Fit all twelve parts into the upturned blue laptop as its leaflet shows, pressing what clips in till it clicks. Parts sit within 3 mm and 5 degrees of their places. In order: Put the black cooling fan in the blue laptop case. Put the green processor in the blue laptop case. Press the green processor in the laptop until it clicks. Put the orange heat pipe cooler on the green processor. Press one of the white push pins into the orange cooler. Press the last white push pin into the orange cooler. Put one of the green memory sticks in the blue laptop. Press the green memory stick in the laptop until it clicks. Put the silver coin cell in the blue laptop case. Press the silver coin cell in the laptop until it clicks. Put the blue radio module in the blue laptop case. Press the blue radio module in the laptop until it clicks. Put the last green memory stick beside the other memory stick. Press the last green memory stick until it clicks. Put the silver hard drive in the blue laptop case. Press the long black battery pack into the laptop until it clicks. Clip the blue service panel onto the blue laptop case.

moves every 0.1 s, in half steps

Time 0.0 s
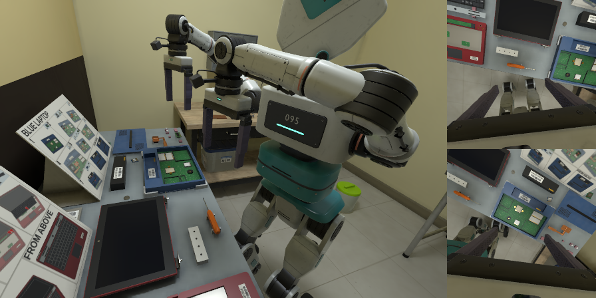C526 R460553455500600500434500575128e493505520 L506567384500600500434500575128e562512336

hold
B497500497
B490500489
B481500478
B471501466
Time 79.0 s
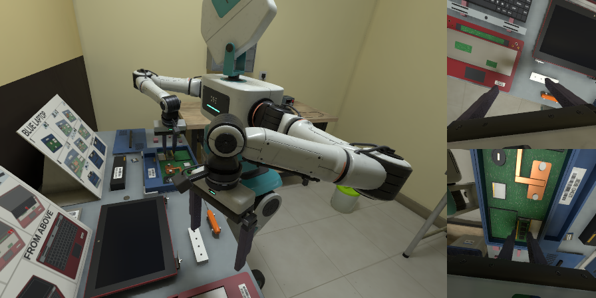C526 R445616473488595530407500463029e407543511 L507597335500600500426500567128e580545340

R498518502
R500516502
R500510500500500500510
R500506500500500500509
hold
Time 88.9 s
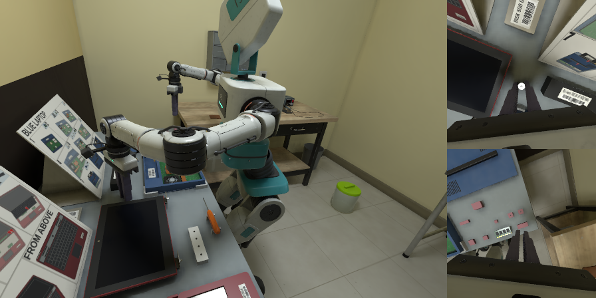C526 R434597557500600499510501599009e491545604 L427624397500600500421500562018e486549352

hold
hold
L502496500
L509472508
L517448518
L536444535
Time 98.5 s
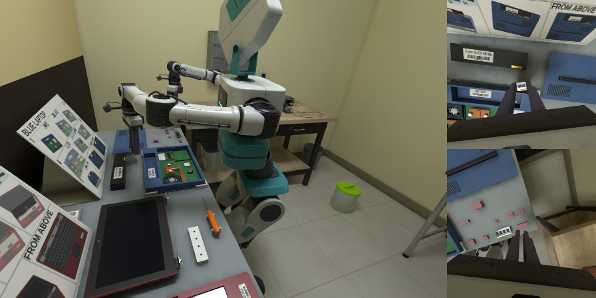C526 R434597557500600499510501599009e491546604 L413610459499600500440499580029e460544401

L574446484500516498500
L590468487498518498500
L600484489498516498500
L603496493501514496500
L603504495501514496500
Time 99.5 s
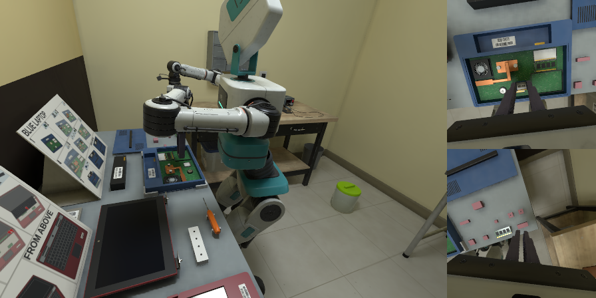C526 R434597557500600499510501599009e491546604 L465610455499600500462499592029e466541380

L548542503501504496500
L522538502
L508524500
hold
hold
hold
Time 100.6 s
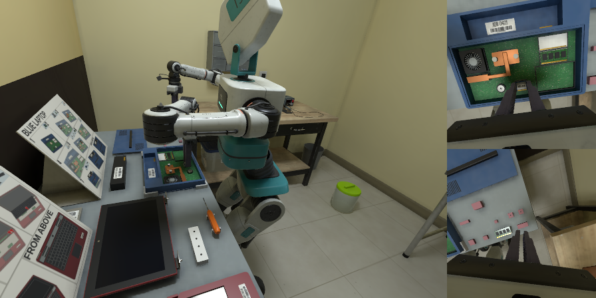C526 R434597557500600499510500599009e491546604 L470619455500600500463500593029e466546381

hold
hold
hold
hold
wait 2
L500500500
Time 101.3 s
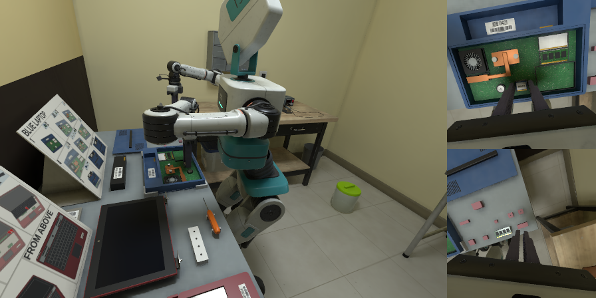C526 R434597557500600499510500599009e491546604 L470620455500600499463500593038e466547381

L500490500
L500482500
L500486500
L500494500
hold
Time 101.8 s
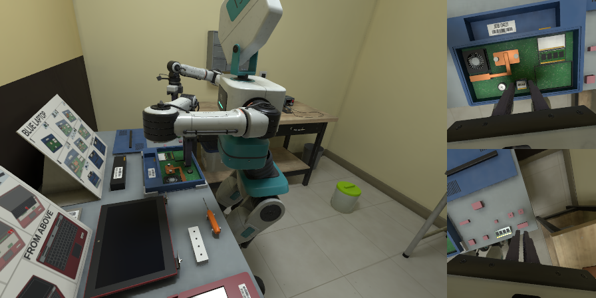C526 R434597557500600499510501599009e491546604 L470617455500600499463500593038e466545381

hold
L500500500500500500472
Le500492500
hold
hold
hold
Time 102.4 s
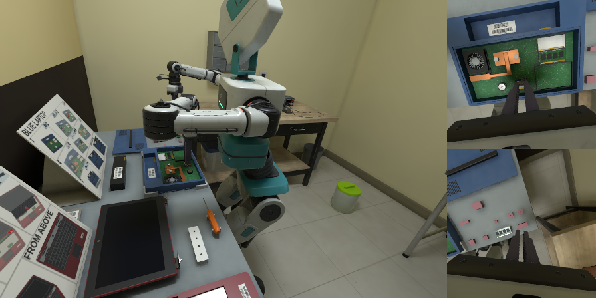C526 R434597557500600499510500599009e491545604 L470617455500600499463500593009e466544381

hold
L500502500
L500510500
L500518500
L500520500
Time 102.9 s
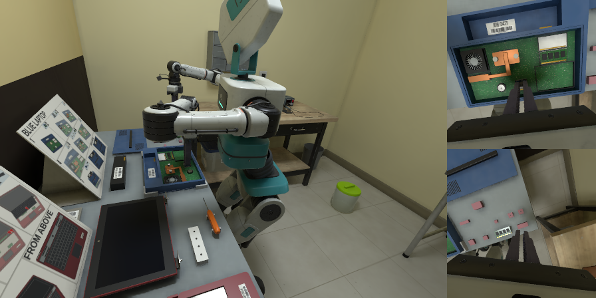C526 R434597557500600499510501599009e491545604 L470619455500600499463500593010e466545381

L500522500
L500522500
L500522500
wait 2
R505514483500488500540 L500508500
R513532462500474500540 L500492500
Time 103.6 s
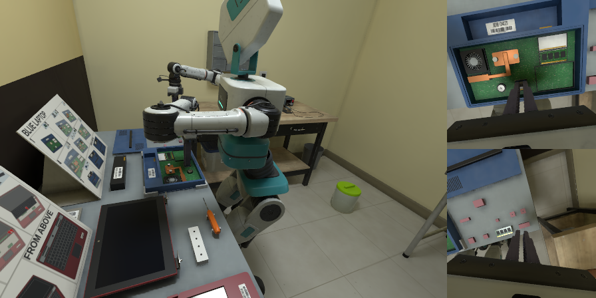C526 R435600555500600499504500600011e491545604 L470619455500600499463501593010e466545381

R520542451502464500540 L500480500
R525544446500458500540 L501472494
R525544446500460500539 L502476458
R519540453500466500500 L499480418500498500500
R515528462498474500500 L501482398502496500500
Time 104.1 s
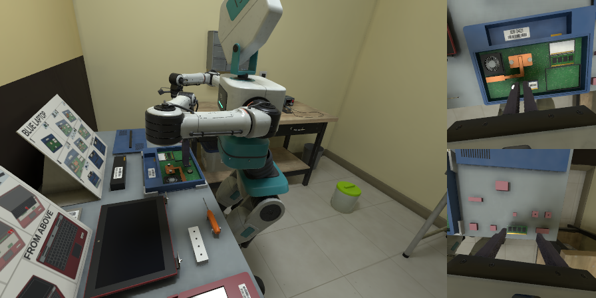C526 R441611541500600501469500595082e485547601 L470612443500600500462500593010e471542371

R511520476498482502500 L504482395
R507512487 L504482395498498500500
R501502496500498500500 L502482393498498500500
L502482393498498500500e602492426
L502482393498496500500
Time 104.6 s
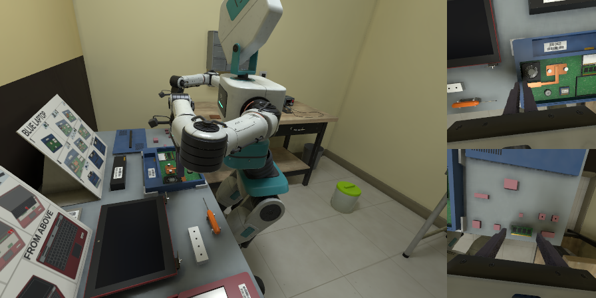C526 R442613538500600500463500593082e483547601 L470607413499600501460499592010e496541345

L502482393
L502482393498498500500
L502480393498496500500
L502480393
L502482393498498500500
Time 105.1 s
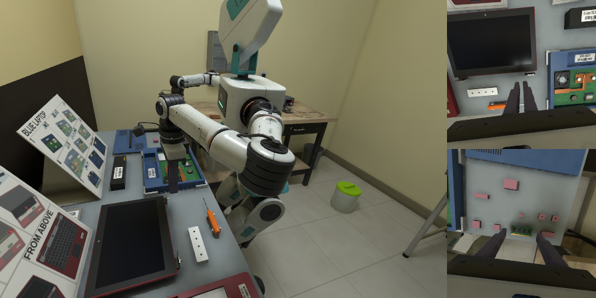C526 R442613538500600500463500593082e484547601 L471602383499600501457499590010e526543334

L500482394496498499500
L501482398496496499500
L500484404
L501488423498498500500
L500492447
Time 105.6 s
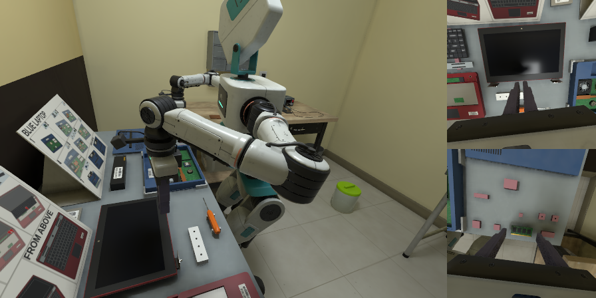C526 R442613538500600500463500593082e483547601 L471598358499600500455499589010e540545334

L499496473
hold
L500500500
hold
R500504500
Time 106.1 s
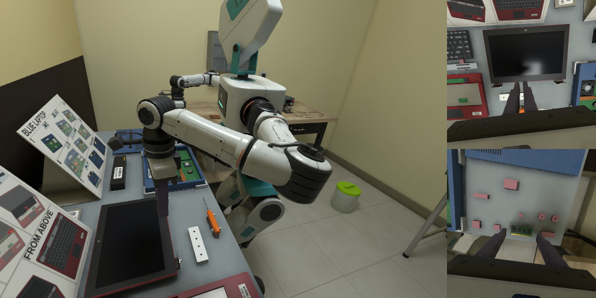C526 R442613538500600500463500593082e483547601 L471597356500600500455500589010e541545334

R502520500
R504534503
R502534502
R500524500
R500516500
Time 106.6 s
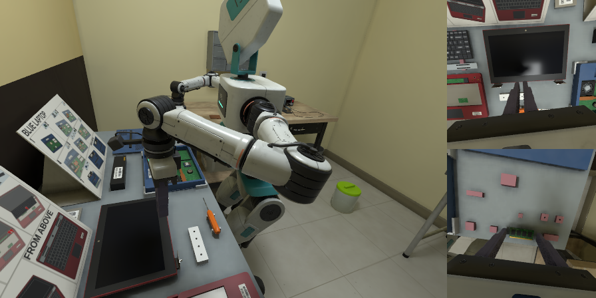C526 R442620538500600500463500593082e484548601 L471597356500600499455500589010e541545334

R500508500
hold
hold
R500500500500500500475
hold
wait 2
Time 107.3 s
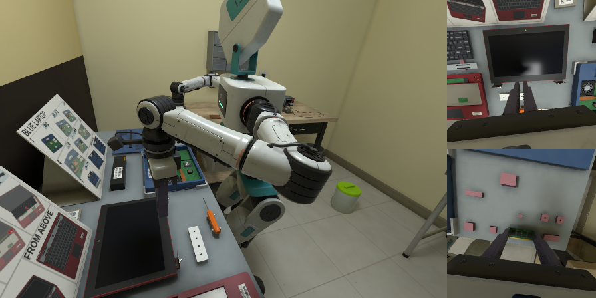C526 R442621538500600500463500593067e484549601 L471597356500600499455500589010e541545334

hold
hold
R500490490
R499470473
R498460449
R497468422e425490457
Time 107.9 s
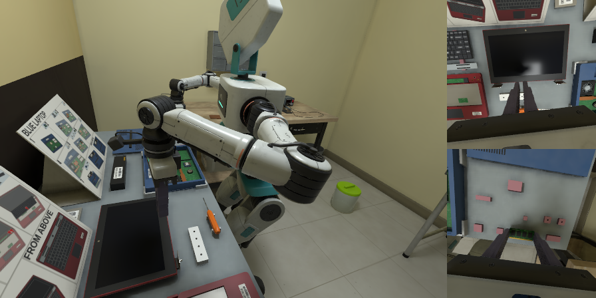C526 R442616532500600500463500593066e478548598 L471597357499600499455500589010e541545334

R495480407e413490443
R496486404e418492431
R497490402e424494430
R497494402
R495496401
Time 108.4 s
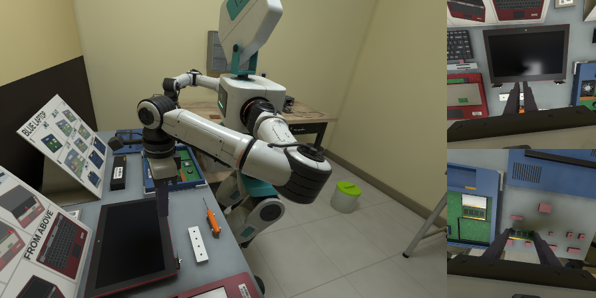C526 R440612505500600501463499593066e455546579 L471597356500600499455500589010e541545334

R496498404
R496500404
R497504402
R496508405
R496510414e475500416
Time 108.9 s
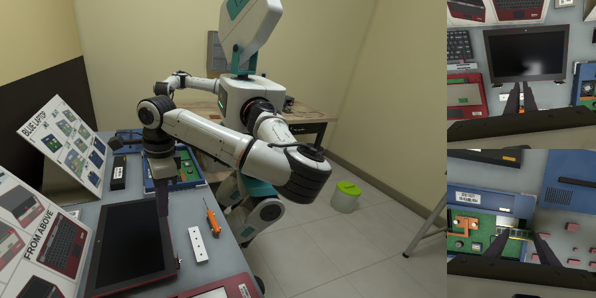C526 R439612478500600501463499593066e441547553 L471597356500600499455500589010e541545334

R497516432e484502436
R498522459
R499520482
hold
R498502500
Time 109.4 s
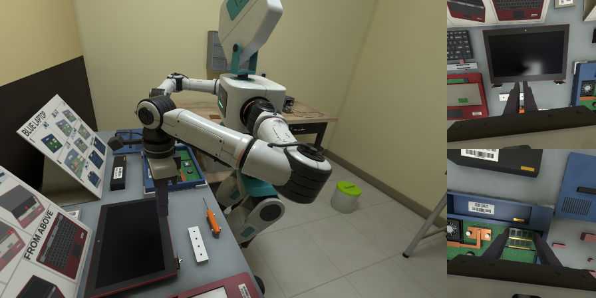C526 R438617468500600500463500593066e439548543 L471597357500600499455500589010e541545334

hold
R500500500
R500504500
R500510500
R500514500
R500512500
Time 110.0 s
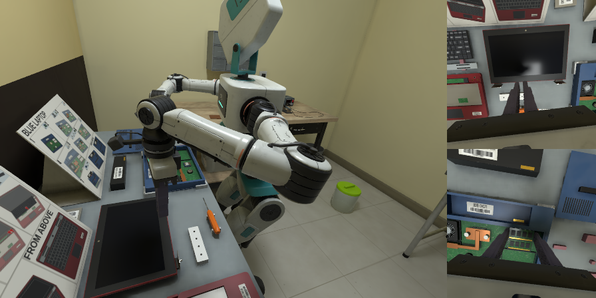C526 R438619468500600500463500593066e439549543 L471597356500600499455500589010e541545334

R500508500500502500510
R500504500500502500509
hold
hold
hold
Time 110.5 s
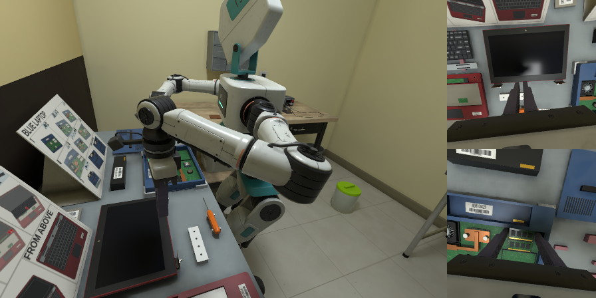C526 R438620468500600500464500593075e439550543 L471597356499600499455500589010e541545334

hold
R500494500
R500484500
R500482500
R500490500
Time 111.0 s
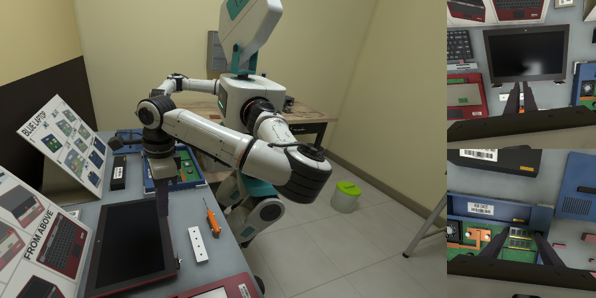C526 R438617468500600500464500593075e439548543 L471597356500600499455500589010e541545334

hold
hold
R498500500500500500472
hold
hold
hold
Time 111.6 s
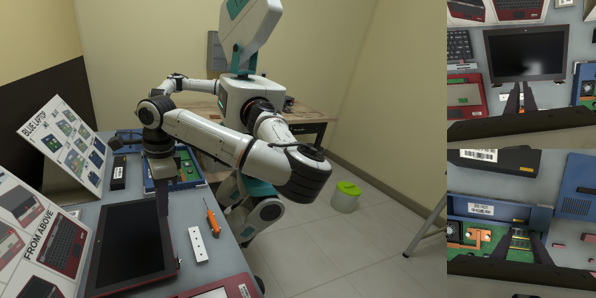C526 R438617468500600500464500593047e439548543 L471597356500600499455500589010e541545334

hold
hold
R502506500
R502514500
R500520500
R500522500
